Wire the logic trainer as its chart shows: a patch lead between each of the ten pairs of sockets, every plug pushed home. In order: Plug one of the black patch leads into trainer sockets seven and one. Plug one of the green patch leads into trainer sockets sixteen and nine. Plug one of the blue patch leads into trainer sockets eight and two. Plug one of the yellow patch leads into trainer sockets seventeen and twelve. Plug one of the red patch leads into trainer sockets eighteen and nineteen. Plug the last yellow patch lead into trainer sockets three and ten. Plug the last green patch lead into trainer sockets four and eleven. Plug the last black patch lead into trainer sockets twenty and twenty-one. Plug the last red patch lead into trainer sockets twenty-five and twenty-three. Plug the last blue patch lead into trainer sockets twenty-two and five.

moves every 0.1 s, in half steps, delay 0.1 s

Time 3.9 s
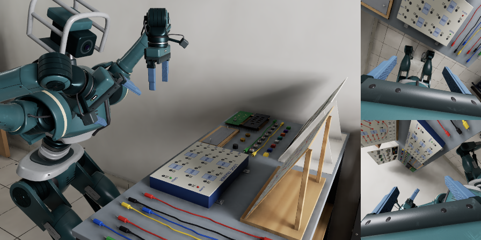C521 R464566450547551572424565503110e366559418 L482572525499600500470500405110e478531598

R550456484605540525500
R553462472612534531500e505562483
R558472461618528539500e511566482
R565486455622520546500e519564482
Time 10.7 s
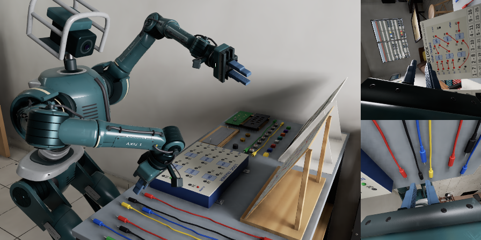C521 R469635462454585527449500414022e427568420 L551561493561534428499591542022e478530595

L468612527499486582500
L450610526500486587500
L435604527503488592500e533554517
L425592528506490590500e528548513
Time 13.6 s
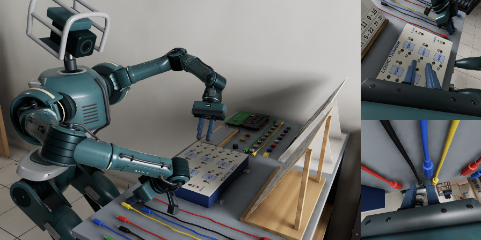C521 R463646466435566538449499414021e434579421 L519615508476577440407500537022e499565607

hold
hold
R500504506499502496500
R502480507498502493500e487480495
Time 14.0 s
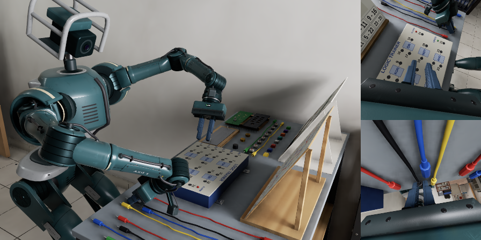C521 R462646466435566538449499414011e434579421 L519615508476577440407500537022e499565607

R501452504493502486500e475460492
R499434502487500478500
R500432500484500473500
R500432500483500471500
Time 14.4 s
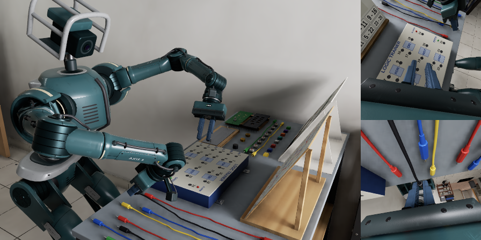C521 R463638467443574534448500414011e429572420 L519615508476577440407500537022e499565607

R500434500481500470500
R500434500481500470500
R502432501481500470500e455458497
R500434500481500470500e460458502
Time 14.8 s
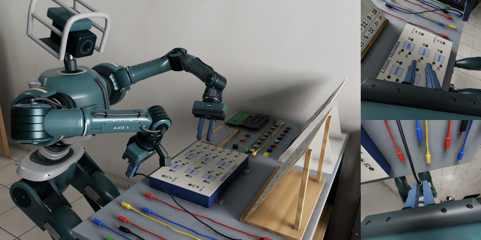C521 R463623467462590523448500414011e418563417 L519615508476576440407500537022e499565607

R500436500481500468500e460466502
R500438500481500468500e462472503
R507442496481500470500e470474505
R517446490481500470500e476476506
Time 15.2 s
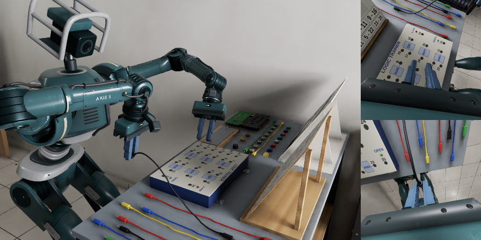C521 R463609467486599509448500414011e409555418 L519615508476577440407500537022e499565607

R535454478481500468500e484480506
R555462465481498468500
R571470456481498468500
R579478450481500468500
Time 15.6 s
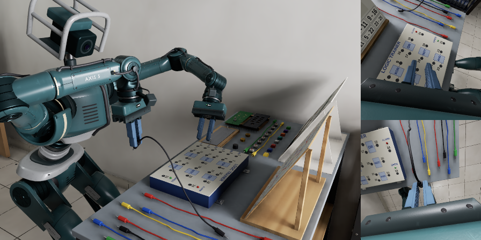C521 R470598462510599494449500414011e406551419 L519615508476577440407500537022e499565607

R582478447479498468500
R584476447479498468500e509496504
R584474447481498468500e509494506
R582468445483498471500e513496505
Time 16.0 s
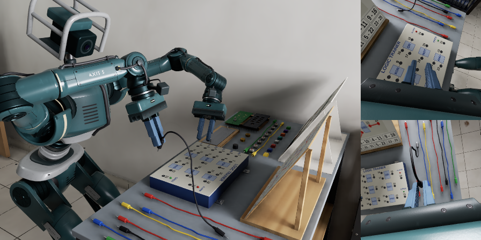C521 R488593451533592481450500413011e408551420 L519615508476577440407500537022e499565607

R580468446487496478500e519500505
R577472450493496488500e530498510
R567464455498498493500e533494515
R552446466499498498500e530486520
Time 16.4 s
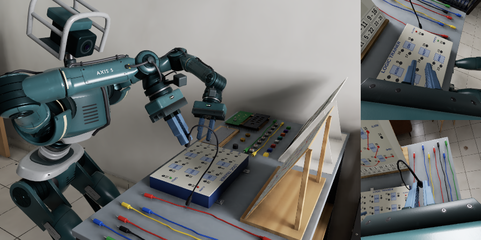C521 R506586439548584474452500412011e413550421 L519615508476577440407500537022e499565607

R533438477
R518440488500498500500
R506448493500496500500
R501450498
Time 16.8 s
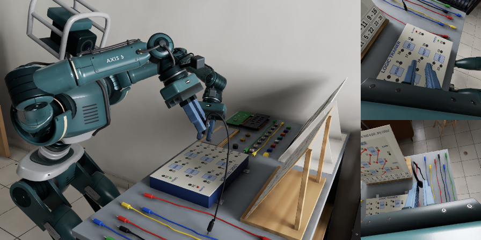C521 R515574434549583474453500412011e418547426 L519615508476577440407500537022e499565607

R499440502498498499500
R500424508e508470527
R500424516501496498500e510466532
R500440525
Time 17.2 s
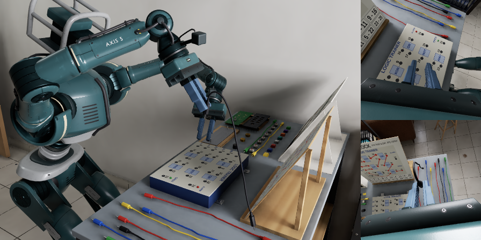C521 R515560434550583475455499411011e420542430 L519615508476577440407500537022e499565607

R502462532500498500500
R504482540500498500500
R504496549500498500500
R503500559500496500500
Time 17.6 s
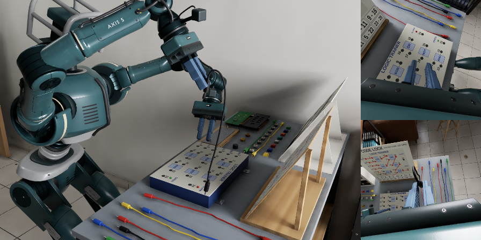C521 R515551441550583476457500410011e422538435 L519615508476577440407500537022e499565607

R503500569e509484523
R505500578500498500500e511480530
R505500586500496500500e516482533
R505500592e520484536
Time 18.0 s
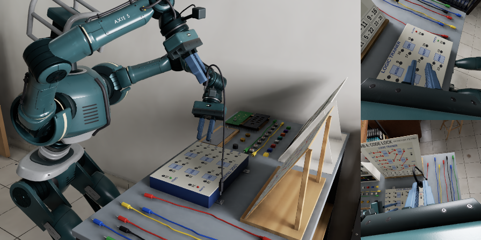C521 R516551456551583477459500409011e425534440 L519615508476577440407500537022e499565607

R505500592500496500500e522484541
R506500590e522484543
R505498584e520486542
R504498573502498499500e519488540
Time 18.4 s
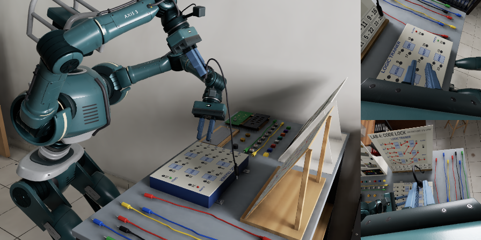C521 R517551476551583478461499408011e430531449 L519615508476577440407500537022e499565607

R504500563e515492537
R504502555500498500500e514492535 L500500500
R502508548
R502518540
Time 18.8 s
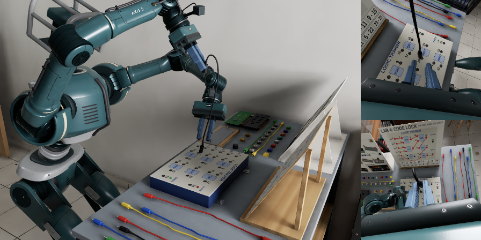C521 R518551491552583479462500407011e433529458 L519615508476577440407500537022e499565607

R503528530
R501534521
R501530513
R501524504
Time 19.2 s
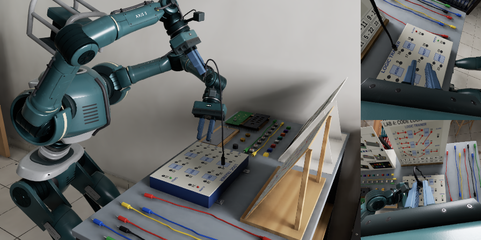C521 R518556498552583479463500407011e435529460 L519615508476577440407500537022e499565607

R499518502
R500510500
R500504500
hold
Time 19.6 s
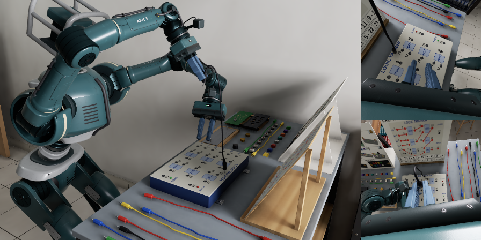C521 R518560499552583479463500407011e436530459 L519615508476577440407500537022e499565607

hold
hold
hold
hold
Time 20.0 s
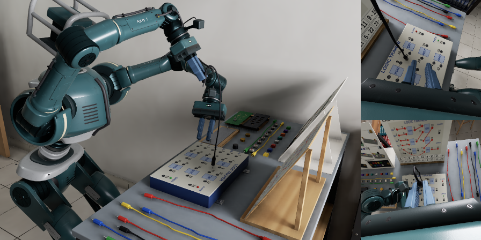C521 R518561499552583479463500407011e436530459 L519615508476577440407500537022e499565607

hold
hold
hold
hold
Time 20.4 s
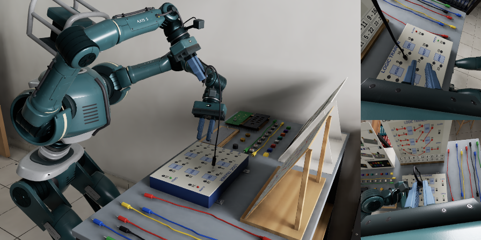C521 R518561499552583479463500407011e436530459 L519615508476577440407500537022e499565607

hold
hold
L517514498500500500511
L534528496
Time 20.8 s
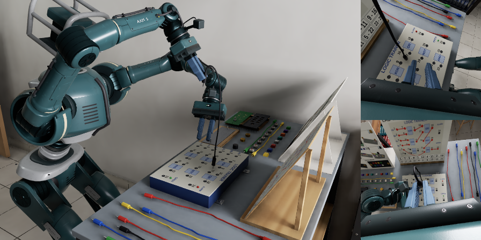C521 R518561499552583479463500407011e436530459 L519615508476577440407500537022e499565607

L542542490
L541550484
L527552474
L511546466
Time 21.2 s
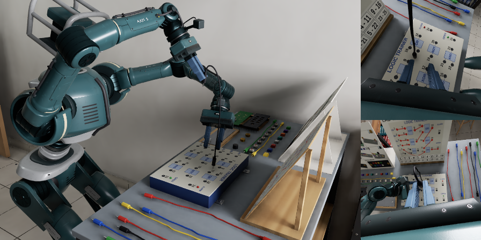C521 R518561499552583479463500407011e436530459 L527624506476576440407500537033e502572601

L498532467
L493518471
L494506482
hold
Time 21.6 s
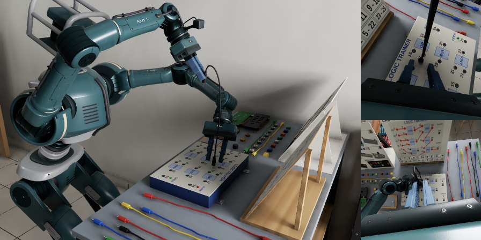C521 R518561499552583479463500407011e436530459 L528631499476576440407500537033e503577594

hold
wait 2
L500500500500500500467
hold
hold
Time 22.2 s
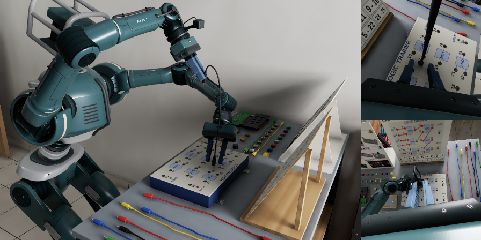C521 R518561499552583479463500407011e436530459 L528631498476577440407500537032e503577594

hold
hold
hold
R502504501 L499498502
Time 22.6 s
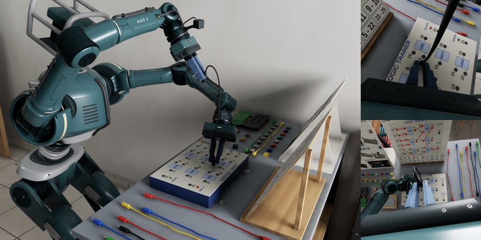C521 R518561499552583479463500407011e436530459 L528631498476577440407500537012e503577594

R511522505501496498500 L506490508
R522544512499490498500 L517480515
R533564515497484495500e518520492 L528480526
R538578520498480493500e522524493 L538482539
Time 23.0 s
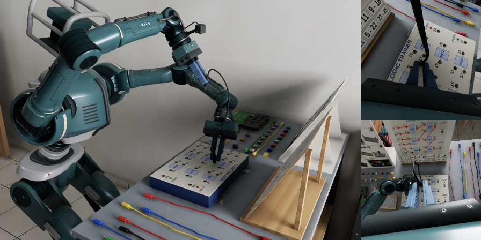C521 R520565500553582480466500406011e438532458 L529629500476577440407500537012e503577595

R540584521500480494500e527532491 L546486547
R541586519500480494500e531536492 L550492548
R541586519500478494500e531538492 L550498548
R539586518500476494500e531540492 L548500547
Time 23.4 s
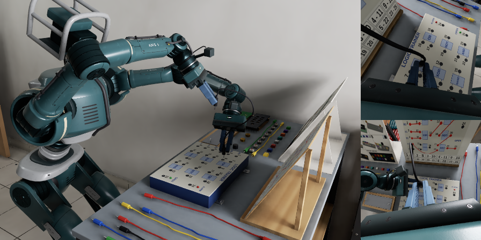C521 R529584504559580488480500402011e444538457 L539626509476576440407500537012e503577598

R537588516498478493500 L544504545
R535590515500478494500 L538506537499500502500
R533590515500478494500 L526512525
R530588510500480494500e526546496 L514512516e502520499
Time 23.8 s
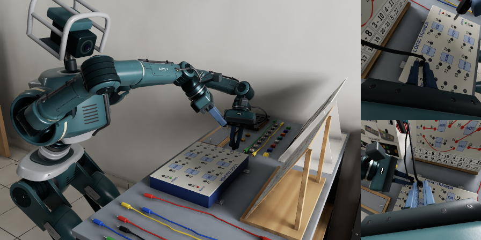C521 R537603508564577498498500400011e451548455 L549626519476576440407500537012e503580598

R527584509500482494500e523542500 L506508508
R521576507501486496500e521542499
R514562504501490496500e515534498
R506544502
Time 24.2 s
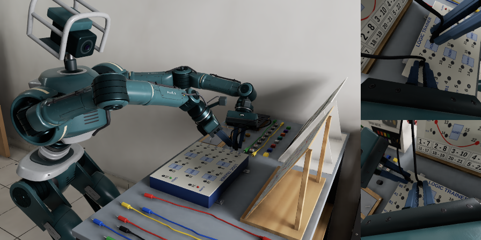C521 R543622510567574508511500401011e456558455 L551628521476576440407500537012e503583597

R502524501500498500500
hold
hold
hold
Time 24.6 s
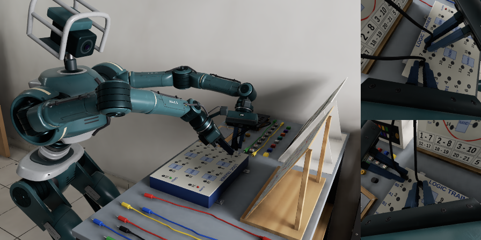C521 R544628511567574509514500401011e458562455 L551628521476576440407500537012e503583597

hold
hold
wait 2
R500502500
R498506499 L502504501
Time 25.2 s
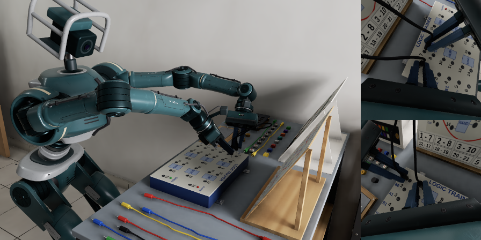C521 R544628511567574509514500401011e458562455 L551628521476576440407500537012e503583597

R497512497 L502510501
R499516498 L502512499
R501516498 L502512499
R500518500 L500514500
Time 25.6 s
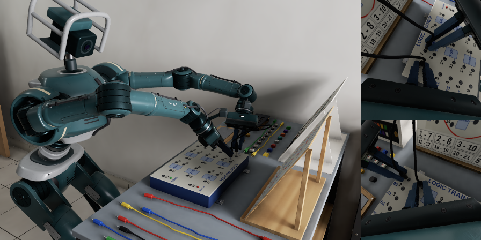C521 R544630510567574509514500401011e458563454 L551630521476576440407500537012e503584597

R500518500 L500514500
L500510500
R500506500
hold
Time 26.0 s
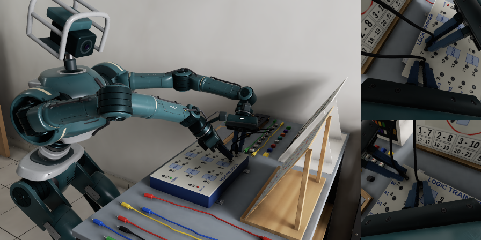C521 R544633510568573509514500401011e459565454 L551632521476576439407500537012e503585597

hold
R500514500 L500514500
R500522500 L500522500500500500500
R500520500
L500514500
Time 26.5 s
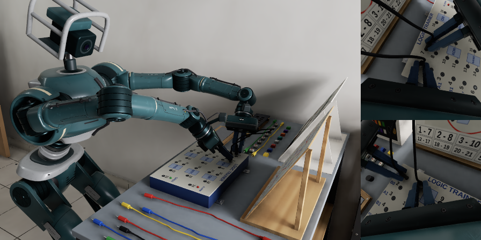C521 R544634510568573509514500401011e459565454 L551633521476575439407500537012e503586597

hold
hold
R500526500499500502500 L500526500
R500534500 L500534500
R500534500 L500534500
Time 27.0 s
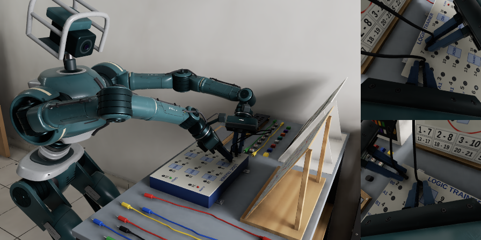C521 R544634510569572509514499401011e459566454 L551633521476575438407501537012e503587597

L500534500
hold
R499526502
hold
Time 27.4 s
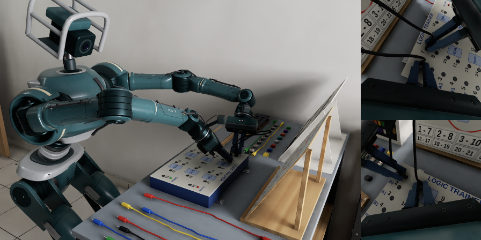C521 R544635510570571509514499401011e459567454 L551634521476574437407501537012e503587597

L500524500
L500510500503500503500
L500512500501500502500
L500524500499502502500
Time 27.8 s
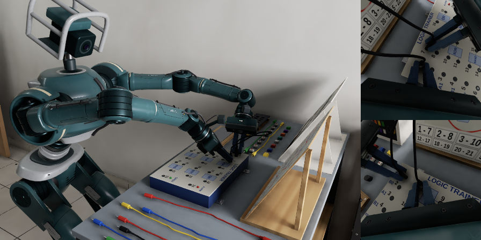C521 R544635510569571509514499401011e459567454 L551634521476574438407501537012e503587597

L500532500
hold
hold
hold
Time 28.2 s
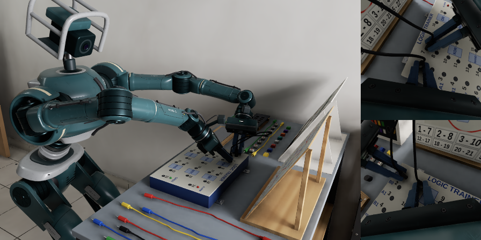C521 R544635510569571509514499401011e459567454 L551634521475573436407501537012e503588597

R499514502e500494506 L500518500
R499504502 L500504500506500500500
R499500502 L500498500
R499496502 L499496502
